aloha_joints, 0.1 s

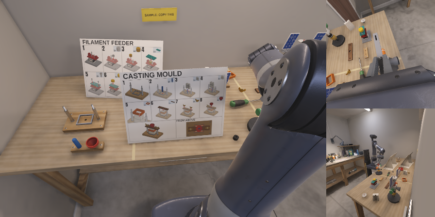R joints 27 18 89 133 -58 82, 416 -339 1111, 1 -70 -71, -100 -2 0, 15. Torso joints 484. Base. Head -5 47. Camera 20 146 1510, 68 -6 -73, -9 -100 0
[0.477, 0.315, 1.548, 2.325, -1.017, 1.434, 0.14, 0.484, 0.000, 0.000, 0.000, -0.087, 0.820]

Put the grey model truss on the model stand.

[0.479, 0.326, 1.565, 2.312, -0.996, 1.458, 0.00, 0.484, 0.000, 0.000, 0.000, -0.086, 0.820]
